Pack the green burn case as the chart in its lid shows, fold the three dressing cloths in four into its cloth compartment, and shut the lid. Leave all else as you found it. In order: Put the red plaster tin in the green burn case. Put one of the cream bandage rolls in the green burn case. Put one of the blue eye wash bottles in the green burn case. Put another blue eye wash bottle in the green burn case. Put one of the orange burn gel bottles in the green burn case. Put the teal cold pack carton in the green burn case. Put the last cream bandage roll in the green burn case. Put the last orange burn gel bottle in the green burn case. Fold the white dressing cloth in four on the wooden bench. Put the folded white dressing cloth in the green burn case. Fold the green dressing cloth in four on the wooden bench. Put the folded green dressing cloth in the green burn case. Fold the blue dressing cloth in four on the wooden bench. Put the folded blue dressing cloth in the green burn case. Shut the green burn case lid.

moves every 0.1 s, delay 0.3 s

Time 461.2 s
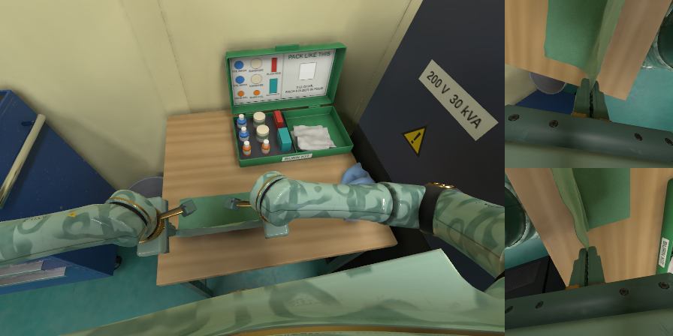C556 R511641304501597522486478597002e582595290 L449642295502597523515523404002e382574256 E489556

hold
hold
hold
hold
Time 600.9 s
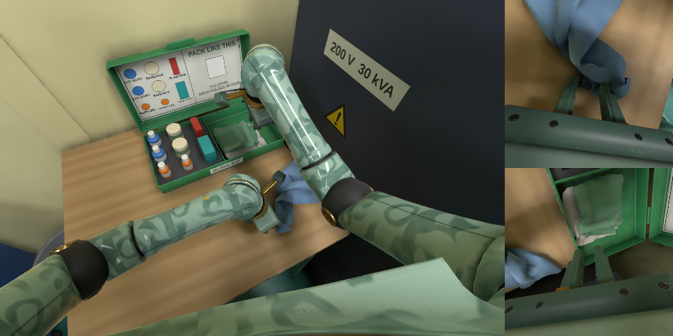C556 R501616364493595531460469586017e542594294 L513652311537591519546500411032e429598266 E489556

L486504494499500504500
L488504495499500504500
L491504496499500503500
L493504498
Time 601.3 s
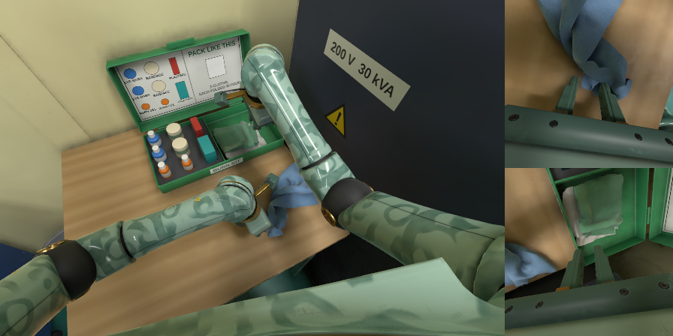C556 R501616364493595531460469586017e542594294 L508652308534593517546500411032e425597266 E489556

hold
hold
hold
L496504498500501502500
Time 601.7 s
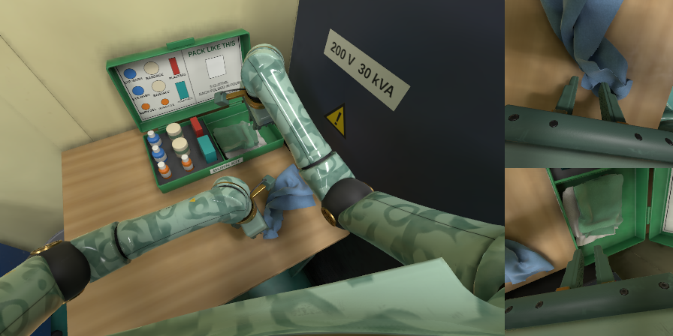C556 R501616364493595531460469586017e542594294 L505652307532593516546500411032e423597266 E489556

L493504497
L488504496
L485504494
L481503492
L480503491
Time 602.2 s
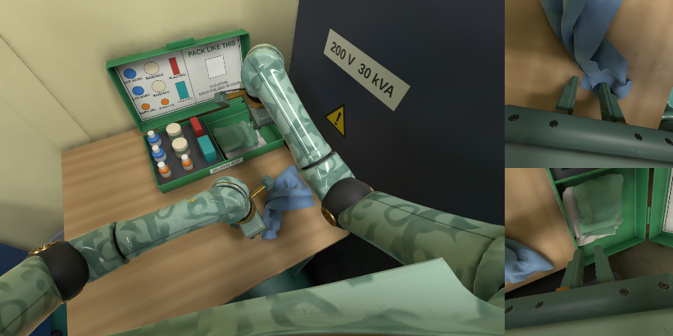C556 R501616364493595531460469586017e542594294 L504652307531594516545500411032e421597265 E489556

L479503491
L478503491
L478503491
L478503491
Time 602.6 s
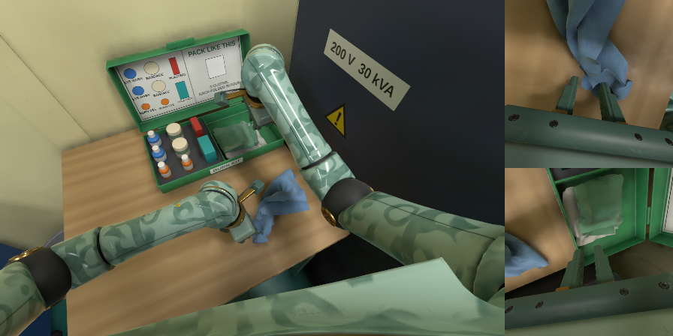C556 R501616364493595531460469586017e542594294 L498652304531594516546500411032e416597263 E489556

L479503491
L479503491
L479503491
L478503491
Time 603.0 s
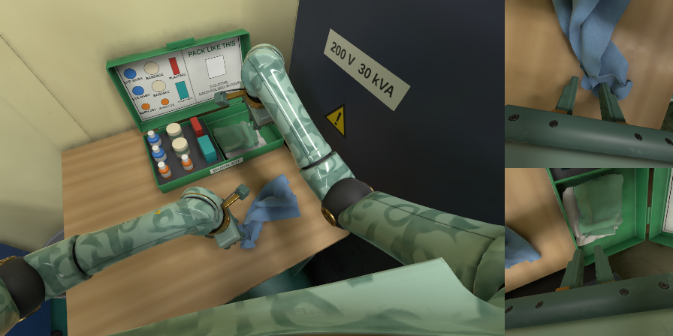C556 R501616364493595531460469586017e542594294 L489652300531594516546500411032e406595258 E489556

L478503491
L478503491
L479503491
L478503491
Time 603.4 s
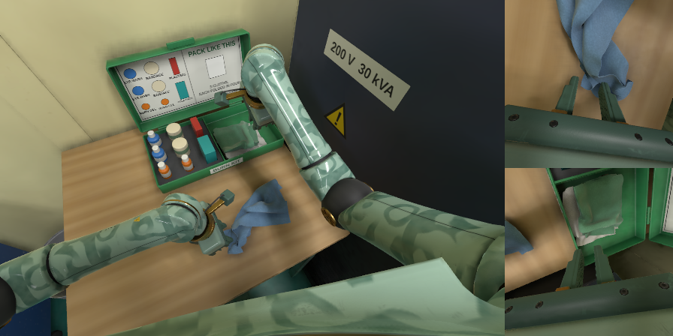C556 R501616364493595531460469586017e542594294 L480652297531594516546500411032e399593253 E489556

L478503491
L478503491
L478503491
L479503491
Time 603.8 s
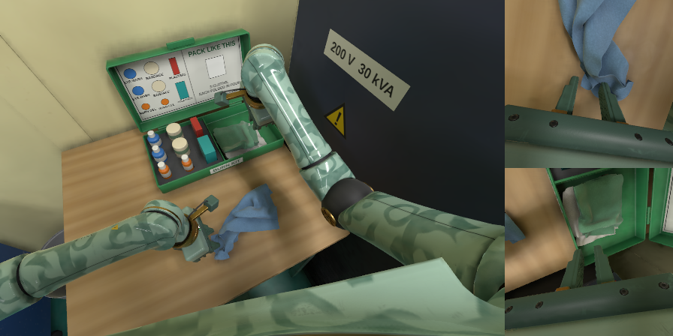C556 R501616364493595531460469586017e542594294 L473652294531594516546500411032e394591250 E489556

L481503492
L484503493
L488503495
L491503496
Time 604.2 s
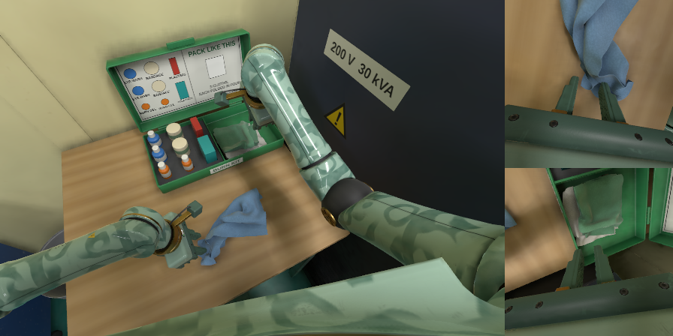C556 R501616364493595531460469586017e542594294 L465652291531594516546500411032e387588244 E489556

hold
L497503498
hold
hold
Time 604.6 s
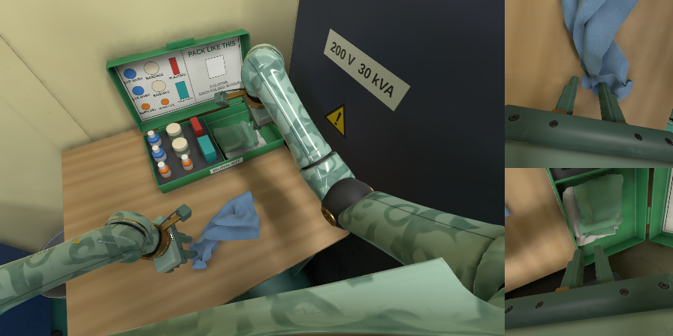C556 R501616364493595531460469586017e542594294 L460652289531594516546500411032e384586241 E489556

L498501499
L499498499
L500493500
L501489500
L501485501
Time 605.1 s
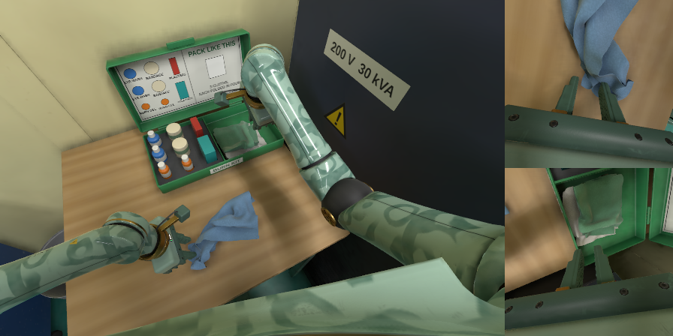C556 R501616364493595531460469586017e542594293 L460652288531594516546500411032e384585241 E489556

L502483501
L506484502500498500500
L510486502499496501500
L515490504498493501500
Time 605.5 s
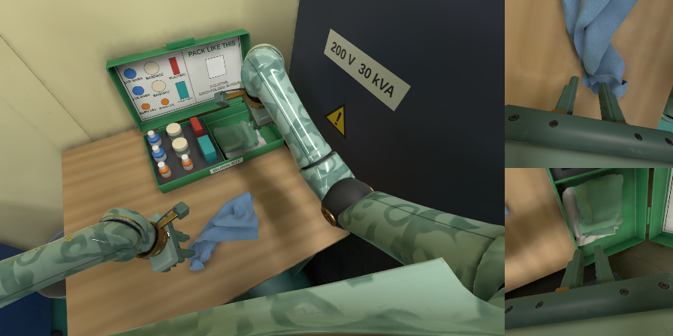C556 R501616364493595531460469586017e542594293 L460647289530594516546500411032e383584242 E489556

L520493505498491501500
L525497506498488502500
L528499507498486503500
L530500508498485503500
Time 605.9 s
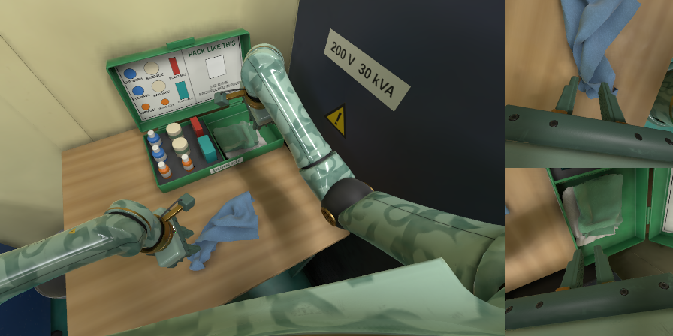C556 R501616364493595531460469586017e542594294 L465642290528595516552499415032e385585246 E489556

L530500507497486502500
L530500507497486502500
L530500507498486503500
L530500506498486503500
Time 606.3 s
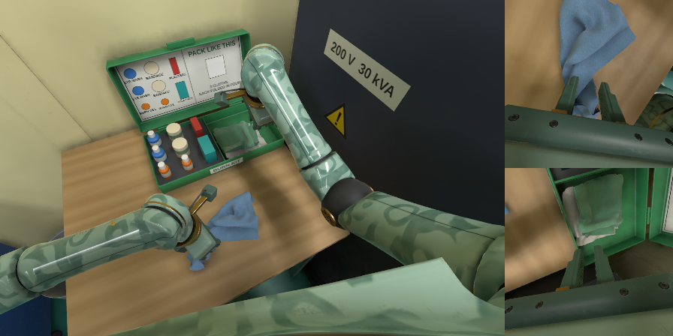C556 R501616364493595531460469586017e542594293 L477642293521596518568499427032e396591253 E489556

L530499506497486502500
L529500506497486502500
L527500506498486502500
L523502505498488502500
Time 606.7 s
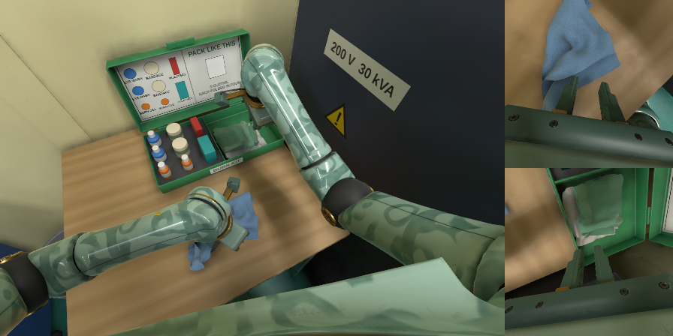C556 R501616364493595531460469586017e542594293 L490642296513598517583499444032e415597262 E489556

L518505504499491501500
L512508502499495501500
L506510500500497500500
L502511500500499500500
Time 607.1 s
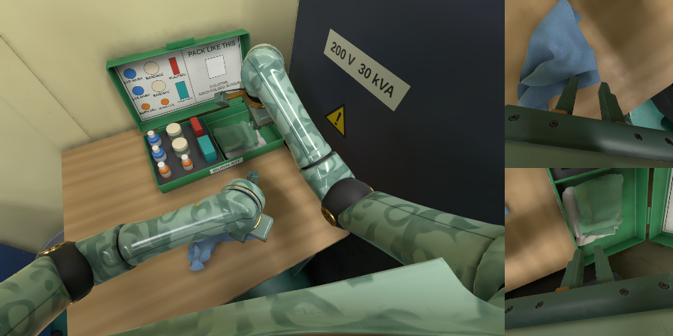C556 R501616364493595531460469586017e542594293 L499643299508598516591500458032e426598265 E489556

L500510500
L500507500
L500504500
hold
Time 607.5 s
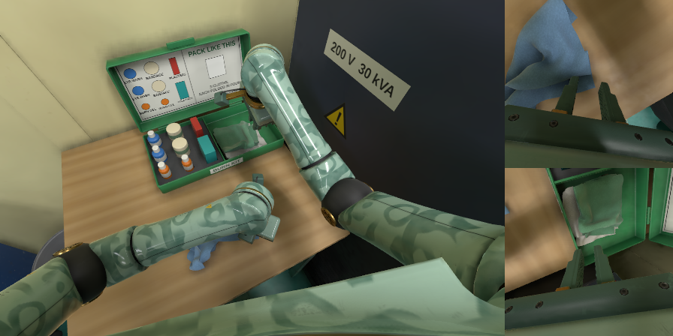C556 R501616364493595531460469586017e542594294 L502647299507599516592500461032e430599265 E489556

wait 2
L500500499
L500501498
L500502496
L500503495
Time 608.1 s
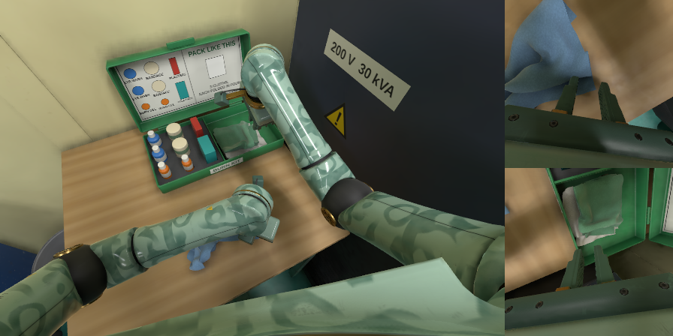C556 R501616364493595531460469586017e542594293 L502649299507598516592500461032e430599265 E489556

L500504495
L500505496
L499506497
L499506498
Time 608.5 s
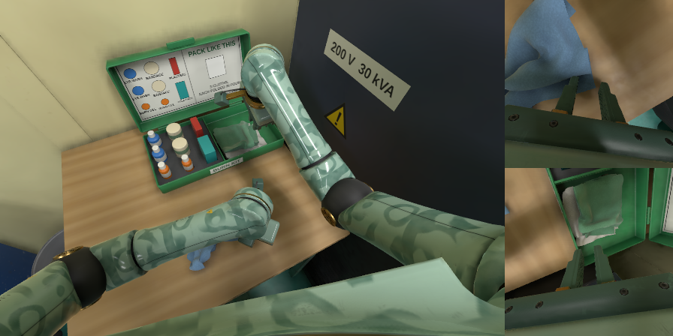C556 R501616364493595531460469586017e542594293 L502650298507598516592500461032e430600264 E489556

L500505499
L500503499
L500502499
L500503500
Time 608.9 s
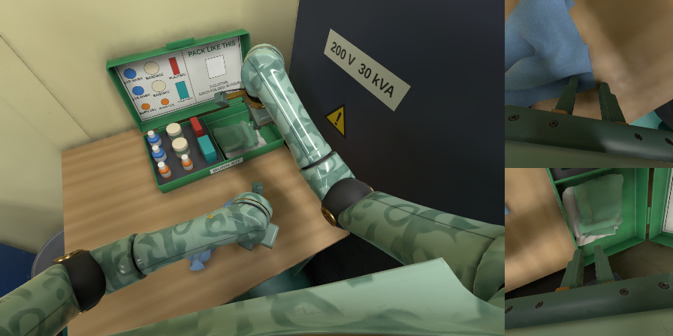C556 R501616364493595531460469586017e542594293 L502653297507598516592500461032e430600263 E489556

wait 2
L500503499500500500495
hold
L500503499500500499496
hold
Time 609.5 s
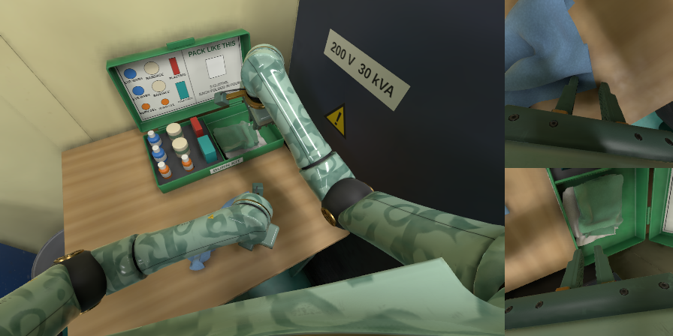C556 R501616364493595531460469586017e542594294 L502653297506598516592500461031e430600263 E489556

L500503499499500500497
L500503499499500500500
L501503499500500499497
L501503499500500499500
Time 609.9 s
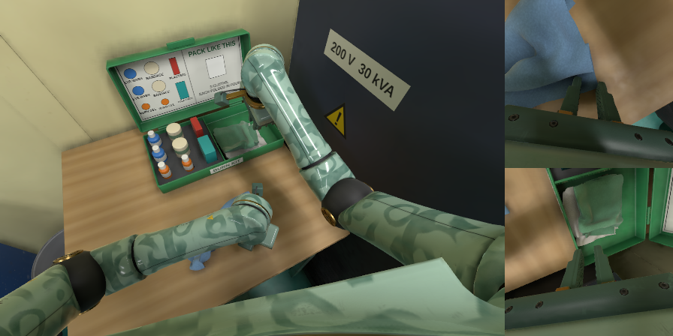C556 R501616364493595531460469586017e542594294 L502653297507598517592500461021e430601263 E489556

L500503499499500500496
hold
L500503499500500499497
L500503499500500499500
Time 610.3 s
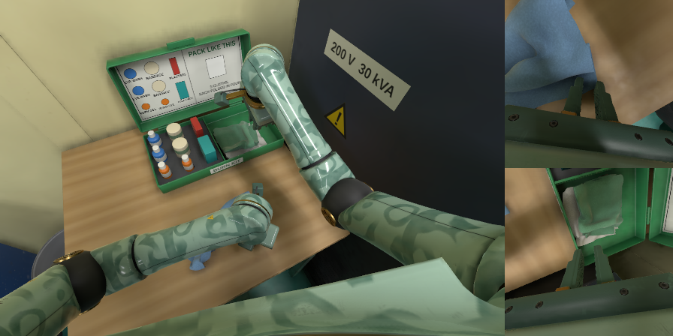C556 R501616364493595531460469586017e542594294 L502653297506598517592501461015e430601263 E489556

hold
hold
L501503499500500500497
L501502499500500500507
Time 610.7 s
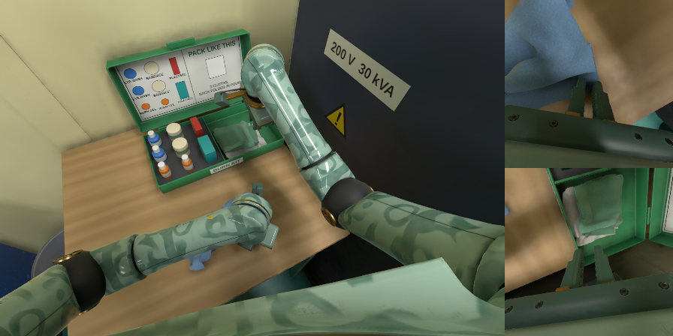C556 R501616364493595531460469586017e542594294 L502653297507598517592500461012e430601263 E489556

L500502499499500500497
hold
L500502499
L500502499500499500497
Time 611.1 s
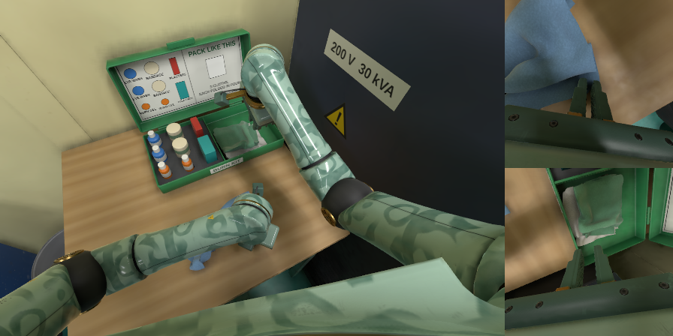C556 R501616364493595531460469586017e542594294 L502653297506598517592501461009e430601263 E489556

hold
hold
L500502499500500499507
hold
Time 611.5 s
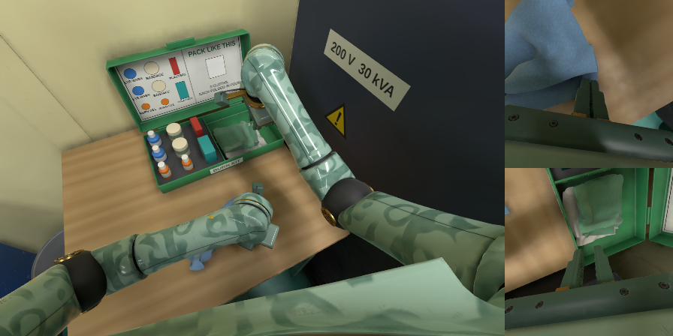C556 R501616364493595531460469586017e542594294 L502653297506598516592501462002e430600263 E489556

hold
hold
hold
hold
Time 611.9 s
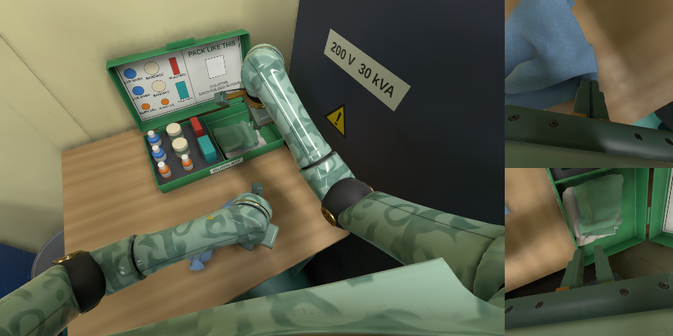C556 R501616364493595531460469586017e542594294 L502653297507598517592500462002e430601262 E489556

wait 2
L500501499
L499499499
L498496499
L497492499
L497488499
L496487500
L496487500
L496486500
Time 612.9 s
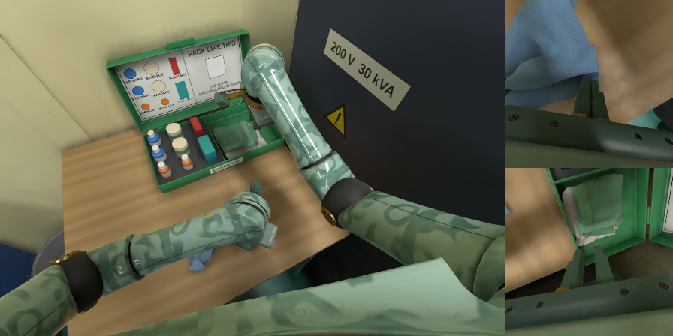C556 R501616364493595531460469586017e542594293 L501651297507598516592500462002e429600262 E489556

L496486499
L495486500501501500500
L494485501502502499500
L492482503503502499500
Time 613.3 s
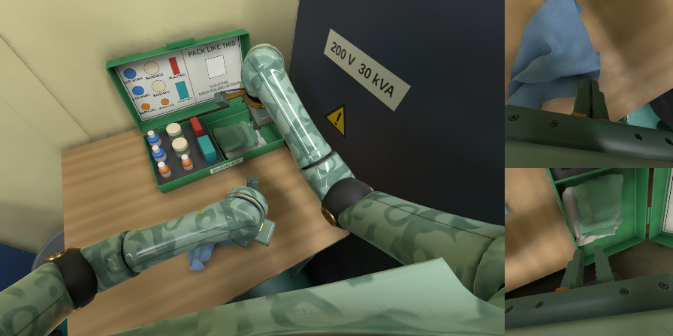C556 R501616364493595531460469586017e542594293 L499644297507598516592500462002e427599264 E489556

L490480506505503498500
L488478508507504497500
L487478508507504496500
L487477509508504496500
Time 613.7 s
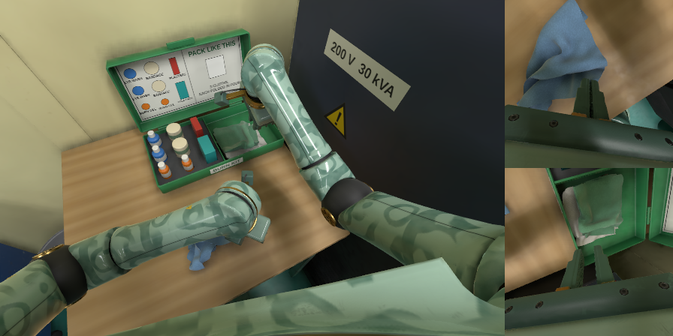C556 R501616364493595531460469586017e542594293 L496638297509598520591500459002e424598264 E489556

L487477510508505496500
L487477509508505496500
L487477509508505495500
L487477509508505495500
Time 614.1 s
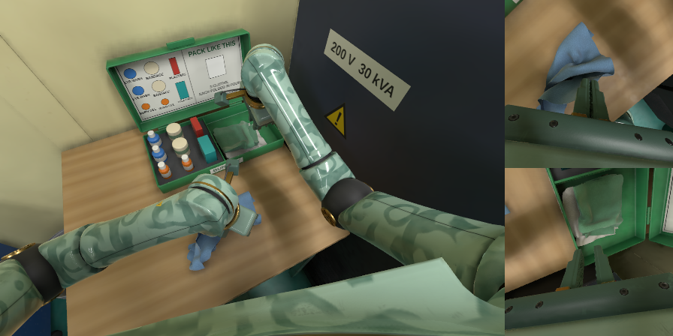C556 R501616364493595531460469586017e542594293 L491629301516594530589499454002e416595264 E489556

L487476509508504496500
L487476509508504496500
L489476509508504496500
L490475509507503495500
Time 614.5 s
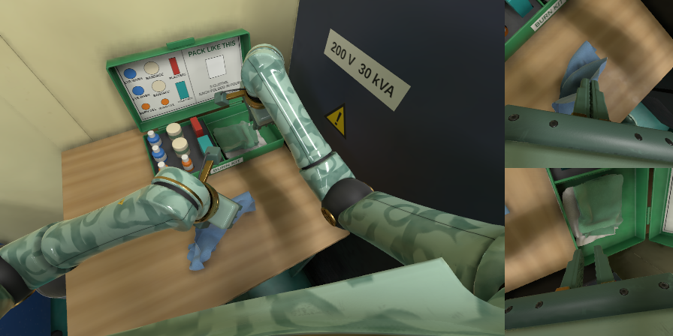C556 R501616364493595531460469586017e542594293 L485619305525589538585499447002e407592263 E489556

L491474510507502495500
L492474510507502495500
L493474510507501495500
L494474510507501495500
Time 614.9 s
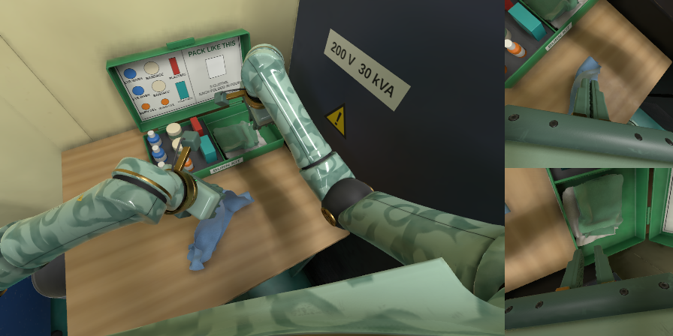C556 R501616364493595531460469586017e542594293 L480608310533582547582500443002e398587261 E489556

L495473510507501495500
L494473510507501495500
L494473510507501495500
L494473510507501495500
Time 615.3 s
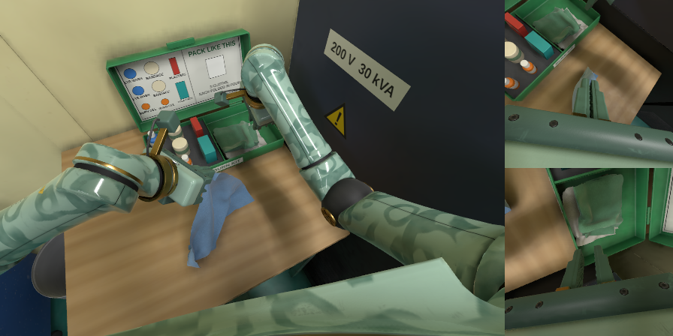C556 R501616364493595531460469586017e542594293 L478598313539575554581500442002e394584260 E489556

L495476509507501496500
L495479508506501496500
L496485506504500497500
L498490504503500498500
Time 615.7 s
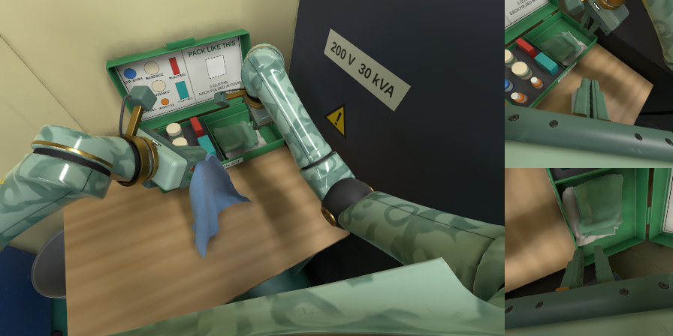C556 R501616364493595531460469586017e542594293 L475587318544567560580500441002e390580260 E489556

L500495501
L500498500
hold
hold
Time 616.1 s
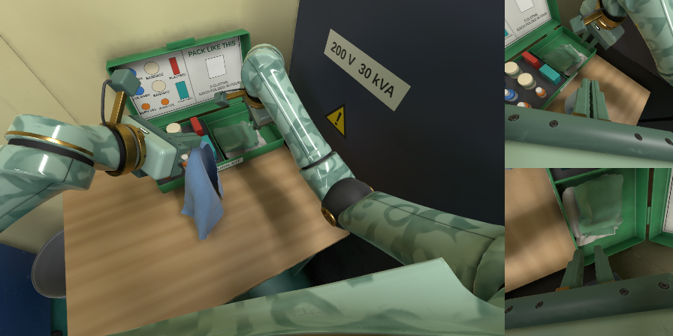C556 R501616364493595531460469586017e542594293 L474581320547561563580500440002e388579259 E489556

hold
hold
hold
B497501506
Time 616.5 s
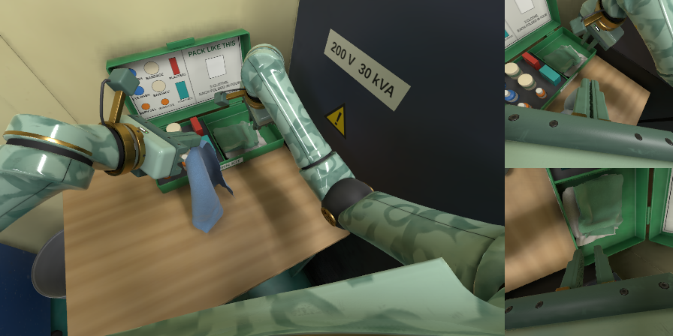C556 R501616364493595531460469586017e542594293 L474581320547561563580500440002e388579259 E489556

B491503521
B484504538
B478505550
B478506551
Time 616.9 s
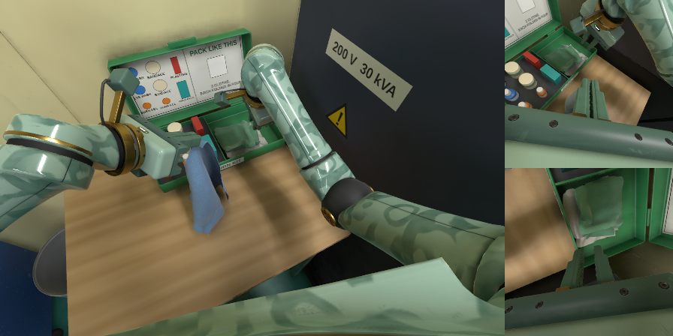C556 R501616364493595531460469586017e543594293 L474581320547562563580500440002e388578260 E489556

B482505541
B490503523
B496505512
B497514515
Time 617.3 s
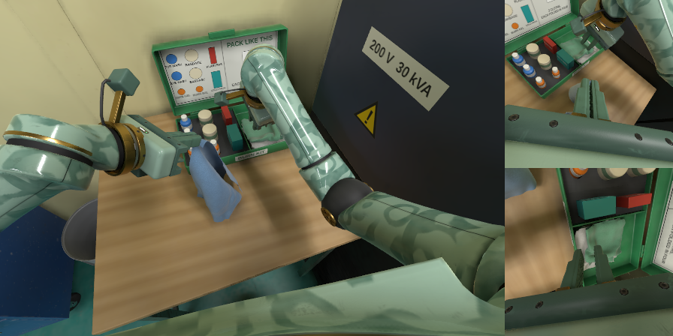C556 R501616365493595532460468586017e543594294 L474581320547561564580500440002e388579260 E489556

B495526525
B494534533
B494535535
B494530531
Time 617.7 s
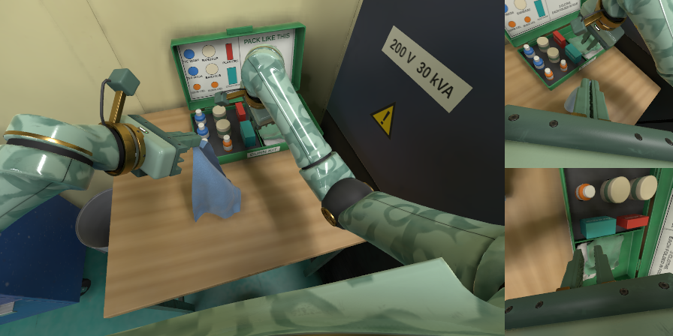C556 R501617364493595531460469586017e541594293 L473581320547562563580500440002e387578258 E489556

B496520521
B499510509
hold
hold
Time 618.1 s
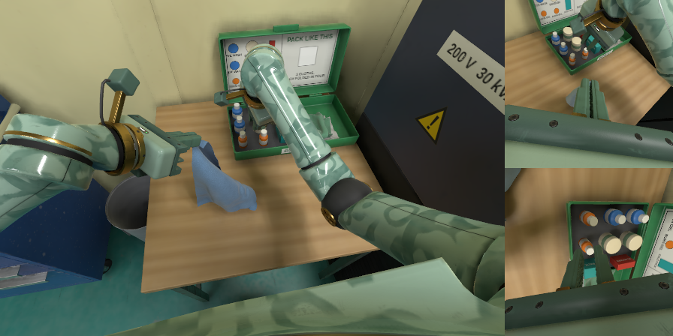C556 R501616364494595531460469586017e545594294 L474581320547561563580500440002e390579260 E489556

hold
hold
hold
hold
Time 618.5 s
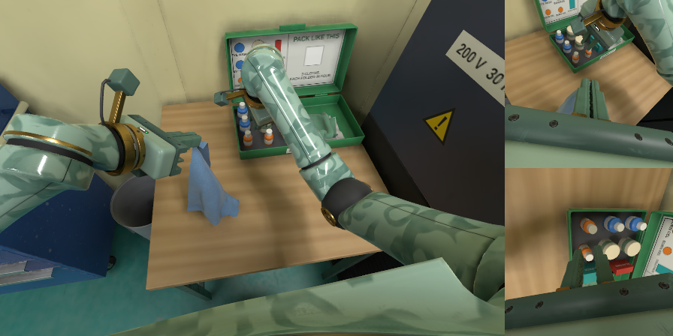C556 R501616364493595531460469586017e542594293 L474581320547561563580500440002e388579259 E489556

hold
hold
R500495499e500496500 L500495499e498493500
R500487500e500487499 L500487499e497482500
